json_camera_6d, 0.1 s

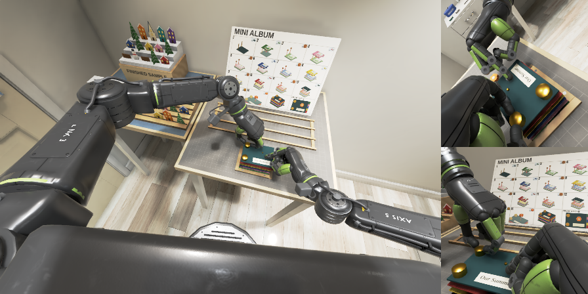R 164 38 555, -61 0 79, 25 -95 19, 0, tips 21 44 80, 17 50 125, 6 44 74, -10 40 66, -22 39 60. L 99 -10 595, 0 54 84, -87 -41 27, 5, tips 18 -34 106, 18 -65 108, 7 -43 71, -10 -41 63, -21 -40 57. Base. Head 5 57. Camera 548, 0 -55 -83
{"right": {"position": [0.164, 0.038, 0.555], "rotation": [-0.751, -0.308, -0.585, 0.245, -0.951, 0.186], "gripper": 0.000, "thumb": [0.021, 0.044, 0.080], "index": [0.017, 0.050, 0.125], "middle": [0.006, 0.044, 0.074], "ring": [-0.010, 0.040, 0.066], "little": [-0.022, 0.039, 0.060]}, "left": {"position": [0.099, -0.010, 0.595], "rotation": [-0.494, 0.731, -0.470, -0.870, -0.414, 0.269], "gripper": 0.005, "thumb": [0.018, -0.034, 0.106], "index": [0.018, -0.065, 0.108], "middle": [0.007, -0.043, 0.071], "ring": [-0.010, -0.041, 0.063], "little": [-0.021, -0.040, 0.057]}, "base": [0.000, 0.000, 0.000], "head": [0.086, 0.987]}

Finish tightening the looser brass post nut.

{"right": {"position": [0.164, 0.039, 0.557], "rotation": [-0.752, -0.311, -0.581, 0.246, -0.950, 0.191], "gripper": 0.000, "thumb": [0.021, 0.044, 0.080], "index": [0.016, 0.054, 0.125], "middle": [0.006, 0.044, 0.074], "ring": [-0.010, 0.040, 0.066], "little": [-0.022, 0.039, 0.060]}, "left": {"position": [0.099, -0.009, 0.596], "rotation": [-0.637, 0.644, -0.423, -0.771, -0.531, 0.352], "gripper": 0.000, "thumb": [0.019, -0.045, 0.100], "index": [0.020, -0.052, 0.101], "middle": [0.007, -0.043, 0.069], "ring": [-0.010, -0.041, 0.061], "little": [-0.020, -0.039, 0.056]}, "base": [0.000, 0.000, 0.000], "head": [0.086, 0.987]}
